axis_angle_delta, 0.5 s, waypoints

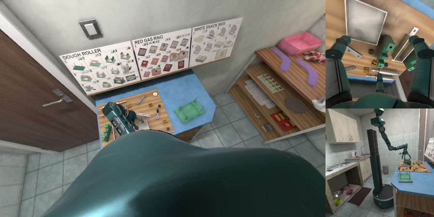R 452 85 121, 7 10 -99, 18 98 11, 146, tips 0 -81 153, 70 41 152, -70 41 152. Base. Camera 91 -22 901, 45 -16 -88, -34 -94 0

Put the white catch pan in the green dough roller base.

position: -3.4 -4.1 -4.0; rotation: -0.42 0.26 0.87 13.3; gripper: 14.6; thumb: 0.0 0.0 0.0; index: 0.0 0.0 0.0; middle: 0.0 0.0 0.0
base: 0.0 0.0 0.0
